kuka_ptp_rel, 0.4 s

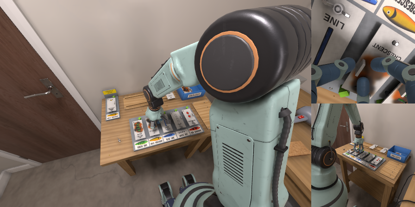R joints -14 16 119 -4 36 -72, 381 99 37, 0 0 -100, 0 100 0, 25, tips 0 -21 146, 17 10 146, -17 10 147. Torso joints 240. Base. Head -16 50. Camera 49 189 621, 62 -18 -77, -28 -96 0

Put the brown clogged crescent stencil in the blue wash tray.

PTP_REL {A1 0.15, A2 0.22, A3 -0.21, A4 0.59, A5 0.17, A6 -0.59}
GRIP(15.6)
SET_thumb({thumb_x 0.0, thumb_y 5.1, thumb_z 0.0})
SET_index({index_x -4.0, index_y -1.5, index_z -0.2})
SET_middle({middle_x 4.4, middle_y -2.8, middle_z -0.1})
